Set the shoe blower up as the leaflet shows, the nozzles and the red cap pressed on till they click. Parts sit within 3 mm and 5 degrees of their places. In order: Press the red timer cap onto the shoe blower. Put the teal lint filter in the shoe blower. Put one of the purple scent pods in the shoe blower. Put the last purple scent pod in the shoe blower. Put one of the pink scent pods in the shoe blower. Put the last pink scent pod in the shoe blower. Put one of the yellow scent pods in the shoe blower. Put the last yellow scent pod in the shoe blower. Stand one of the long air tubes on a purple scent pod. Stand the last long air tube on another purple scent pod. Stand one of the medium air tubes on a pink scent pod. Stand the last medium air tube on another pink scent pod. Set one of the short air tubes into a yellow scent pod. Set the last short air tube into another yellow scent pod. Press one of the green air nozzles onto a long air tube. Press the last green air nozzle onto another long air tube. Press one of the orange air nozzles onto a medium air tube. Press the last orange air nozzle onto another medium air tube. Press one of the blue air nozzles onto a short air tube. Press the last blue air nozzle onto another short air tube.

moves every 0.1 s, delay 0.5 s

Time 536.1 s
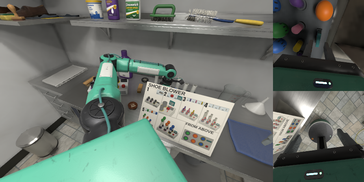C541 R604578262500600499543499410110e624527172 L550626379501600501463501407034e457561381 E565540

Le505488500
Le505488500
Le505488500
L499498499
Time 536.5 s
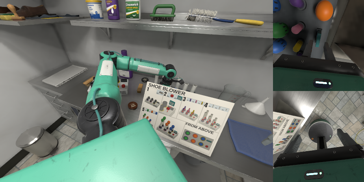C541 R604578262500600499543499410110e624527172 L550627379501600500463501407034e458557381 E565540

hold
hold
hold
L500511499
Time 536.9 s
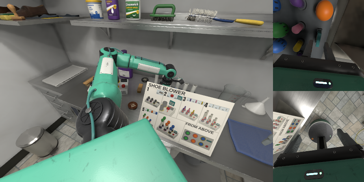C541 R604578262500600499543499410110e624527172 L550626379501600500463500407034e458552381 E565540

L500523499e508509502
L499526499e509509502
L499521499
L499511498501500500500
L499503498
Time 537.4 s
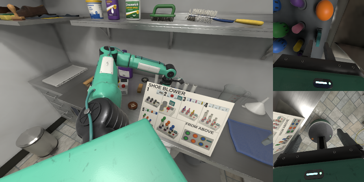C541 R604578262500600499543499410110e624527172 L550626379501600500463500407034e459551380 E565540

hold
hold
L500499499500500500467
hold
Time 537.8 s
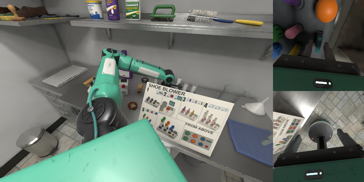C541 R604578262500600499543499410110e624527172 L550637379500600500462500407034e461554381 E565540

hold
hold
L499496498
L499481498
